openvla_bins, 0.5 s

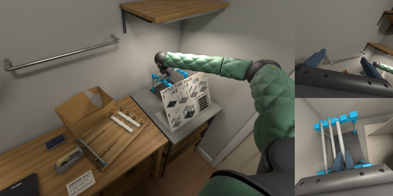R 158 -179 1028, 34 30 89, 68 57 -46, 11. L -515 -131 314, 3 -66 75, 100 -2 -6, 110. Base. Head -22 45. Camera 811, 0 -71 -71

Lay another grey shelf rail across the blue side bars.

129 127 129 128 128 128 0 128 128 128 128 128 128 255 128 128 128 128 128
